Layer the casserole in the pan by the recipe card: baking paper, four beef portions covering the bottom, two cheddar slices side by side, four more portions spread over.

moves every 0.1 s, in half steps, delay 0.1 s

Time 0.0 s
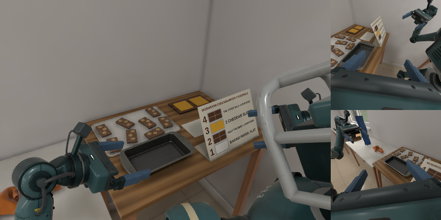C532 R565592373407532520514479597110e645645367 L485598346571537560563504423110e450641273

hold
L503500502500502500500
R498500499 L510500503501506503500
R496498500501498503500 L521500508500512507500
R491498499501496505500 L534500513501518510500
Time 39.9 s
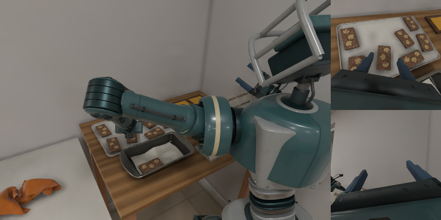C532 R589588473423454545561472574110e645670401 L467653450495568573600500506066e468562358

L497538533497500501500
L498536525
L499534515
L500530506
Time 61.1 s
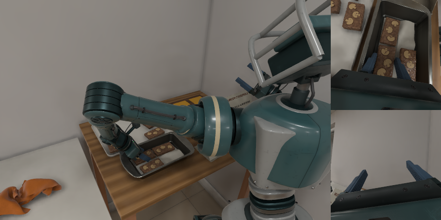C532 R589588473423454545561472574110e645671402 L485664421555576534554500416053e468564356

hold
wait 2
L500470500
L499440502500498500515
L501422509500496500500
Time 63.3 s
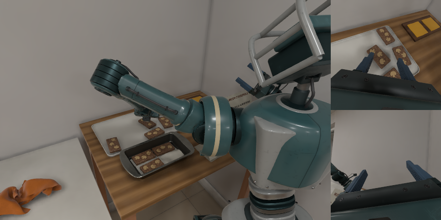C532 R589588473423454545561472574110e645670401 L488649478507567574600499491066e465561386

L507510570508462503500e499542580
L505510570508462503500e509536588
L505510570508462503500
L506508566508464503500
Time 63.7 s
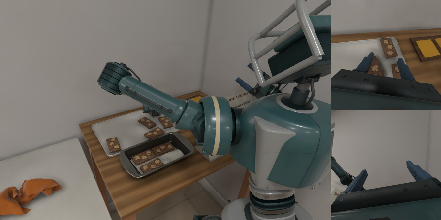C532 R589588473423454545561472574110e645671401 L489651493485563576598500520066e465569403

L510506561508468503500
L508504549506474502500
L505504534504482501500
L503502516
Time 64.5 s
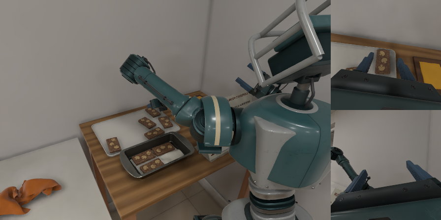C532 R589588473423454545561472574110e645671401 L491653507463559572589499546066e477570425

L484534522499502502500
L486540521
L492536512
L496532505502502501500
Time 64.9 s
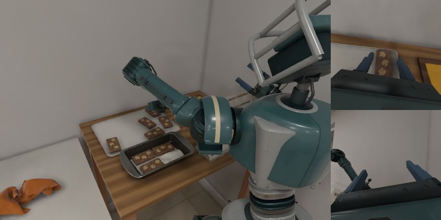C532 R589588473423455545561472574110e645671401 L489660511463559572589500545066e478574429

L497528501
L500516500
hold
L500500500
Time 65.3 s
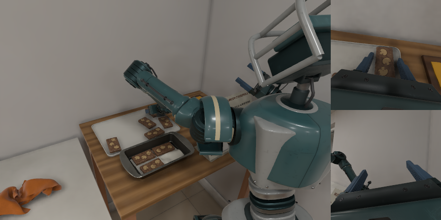C532 R589588473423454545561472574110e645671401 L488665512464558573589500545066e479577431

L500500500500500500474
hold
hold
hold
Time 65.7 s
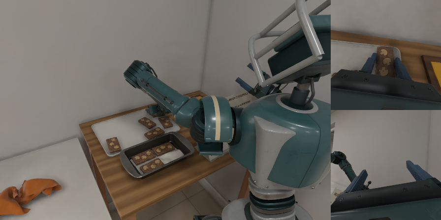C532 R589588473423454545561472574110e645671401 L488664512464558573589500545048e479577431

hold
hold
L500500500500500500495
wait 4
L498474499
L499446497498500499500
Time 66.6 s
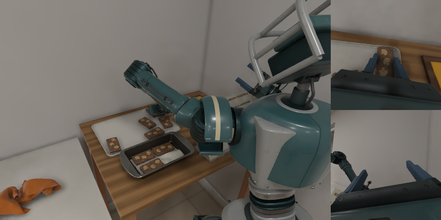C532 R589588473423454545561472574110e645671401 L488664512464558573589500545044e479577431

L504430489498506499500
L509434475500514500500
L513456458500522500500e459484430
L516480442498530499500e447504416
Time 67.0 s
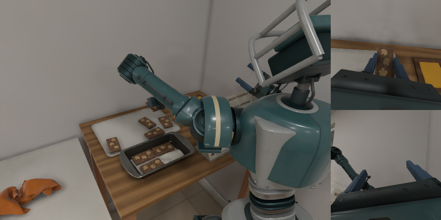C532 R589588473423454545561472574110e645671401 L490650508469558575593500538043e475569423

L520496433498534499500
L522502431498536499500
L524504432498536499500
L523502434501536498500
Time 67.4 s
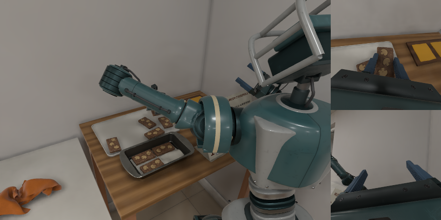C532 R589588473423454545561472574110e645670401 L494649493489559580599501513043e465571404

L524502432501536498500
L524500432500536500505
L521500429498536499500
L518500430498536499500
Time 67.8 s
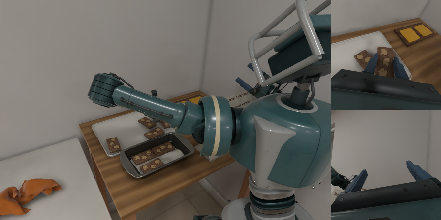C532 R589588473423454545561472574110e645670401 L499649479511558580599501486042e461571386

L518502430498536499500
L519502428498534499500
L522502427498534499500
L522502427498536499500
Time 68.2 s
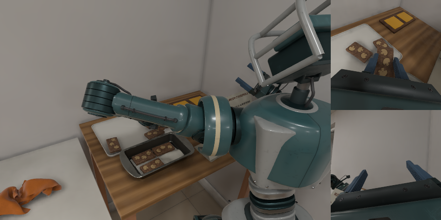C532 R589588473423454545561472574110e645670401 L503649463532559574592501460042e462570371

L520502426499536497500
L520502426499536497500e518526426
L522500425498536499500
L520500424500536500500
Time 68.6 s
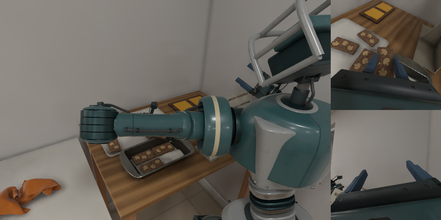C532 R589588473423454545561472574110e645670401 L508650447551559563578500437042e465576353

L520500424500536500500
L518500426498536499500
L517500429498536499500
L515500435498532499500
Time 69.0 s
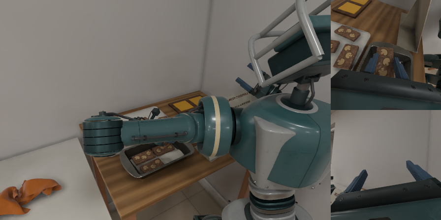C532 R589588473423454545561472574110e645671402 L512650431565559547559500419042e469577343

L511500451500524500500
L508500465500516500500
L504500482
L500500494500504500500
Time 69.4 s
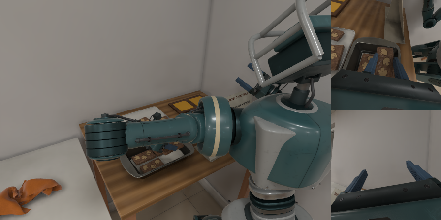C532 R589588473423454545561472574110e645671401 L514650421572559536545500411042e472576339

L500500500
hold
hold
hold
L500526500496498505500
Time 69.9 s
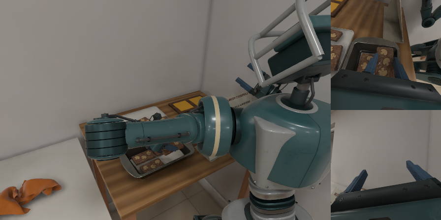C532 R589588473423454545561472574110e645671401 L514650421572559536544500410042e472576339

L501550498493498513500
L501554498493500514500
L501546498493500513500
L501536498
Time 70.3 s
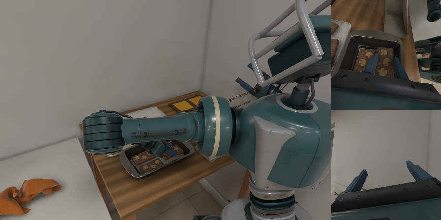C532 R589588473423454545561472574110e645671401 L514658421568565534545500410042e469575344

L501528498499500504505
L498514499499500502500
L498506499500500500512
hold
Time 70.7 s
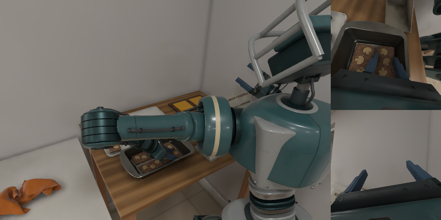C532 R589588473423454545561472574110e645671401 L515664421566568533545500411041e467577348

hold
hold
hold
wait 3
L499470502
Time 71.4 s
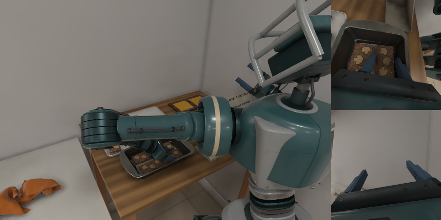C532 R589588473423454545561472574110e645671401 L514664421566568533545500411053e467577348

L501442504
L502428507
L502430518501498498496
L502446549501496496500
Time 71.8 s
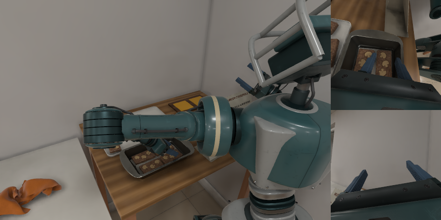C532 R589588473423454545561472574110e645671401 L514655421565568533545500411053e470572343

L502468579502496494496
L503488599503496492500
L505498606505496493496
L509502607505496493500
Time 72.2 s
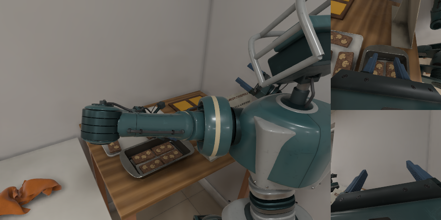C532 R589588473423454545561472574110e645671401 L515647436567566535547499412046e465575352

L513504608504496495496
L513506607503496497500
L516506605503498497496
L516508603503498497500
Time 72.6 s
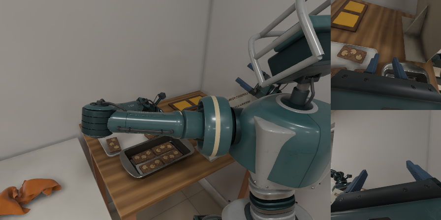C532 R589588473423454545561472574110e645671401 L517647458568562538549499413038e458586371

L516510605503498499496
L516510605503496499500
L516508603503496499496
L516508603503498499500e524550589
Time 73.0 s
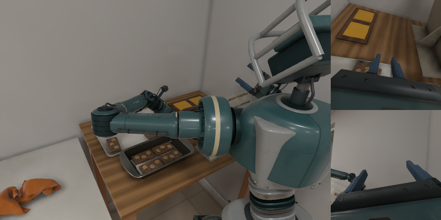C532 R589588473423455545561472574110e645671401 L521648481569560540550499413030e458601390

L516510603e531542592
L516510603503498499500e538540590
L516510603e544534586
L514508598
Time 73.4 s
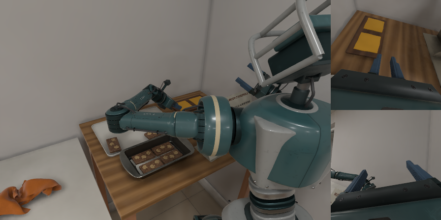C532 R589588473423454545561472574110e645670401 L525650503570559541551499414026e464611409

L513508589502498501500
L509506569
L506504549502498501500
L501502526502498501500
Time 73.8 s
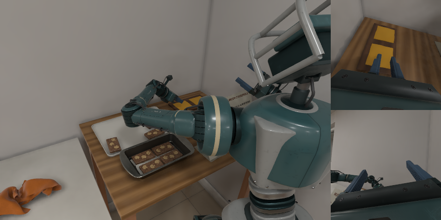C532 R589588473423454545561472574110e645670401 L528651522570558542552499414026e474616425

hold
hold
hold
L514516507
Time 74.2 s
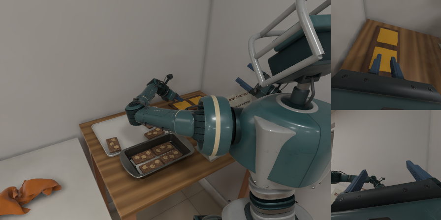C532 R589588473423454545561472574110e645670401 L528651525570557543552500415026e477617428

L526534516
L532540518
L528538516
L518532509502502501500
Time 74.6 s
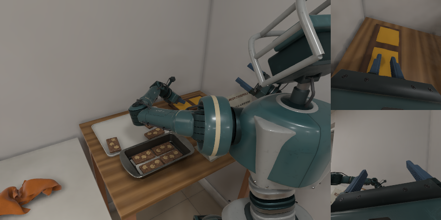C532 R589588473423454545561472574110e645670401 L532657528570557543552500415026e480619431

L509526503
L501522503
L502522501
L500524500
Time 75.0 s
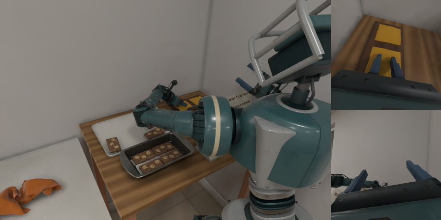C532 R589588473423454545561472574110e645670401 L535662529571556543552500414026e483622432

hold
hold
L500522500495500502500
L500520500
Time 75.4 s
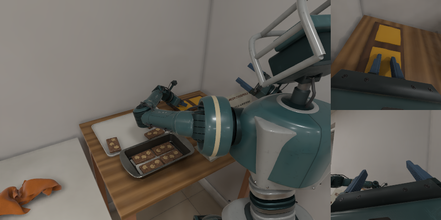C532 R589588473423454545561472574110e645670401 L535662529571555543552500414026e484623432

L502518501
L503518499497500503500
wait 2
L501518498497500503494
hold
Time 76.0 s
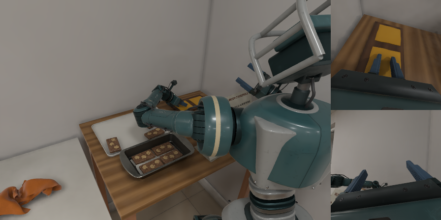C532 R589588473423454545561472574110e645670401 L535662529571556542552499414026e484622433

hold
L501518498497500503494
hold
L501518498497500503494
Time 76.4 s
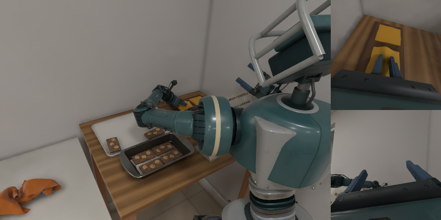C532 R589588473423454545561472574110e645670401 L535662530571556543552499415018e484622433

hold
L499518497497500503495
hold
L498518499497500503497
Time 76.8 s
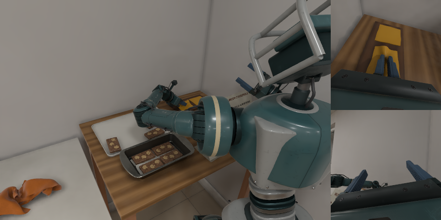C532 R589588473423454545561472574110e645670401 L535662530571556543552499415010e484622433

hold
L499518497497500501497
hold
L499518497497502503500
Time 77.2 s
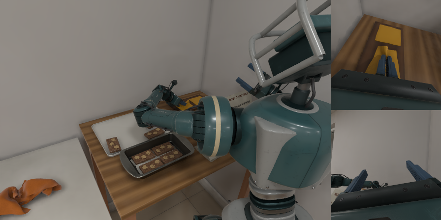C532 R589588473423454545561472574110e645670401 L535662530571556543552499415004e484622432

hold
hold
L499492497
L499462497
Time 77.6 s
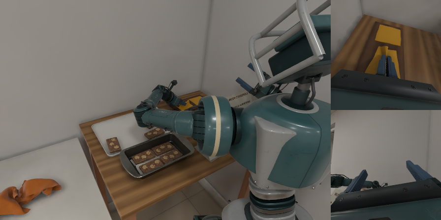C532 R589588473423454545561472574110e645670401 L535662530571556542552499414004e484622433

L501432498
L499424491
L490432469
L483448445501498498500
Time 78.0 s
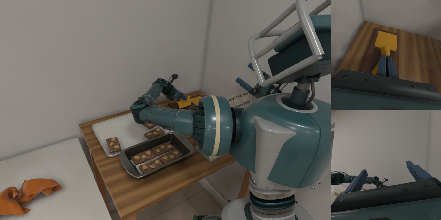C532 R589588473423454545561472574110e645670401 L535650528570558542552499414004e481617432

L476468424
L471488407
L470498400
L470500400
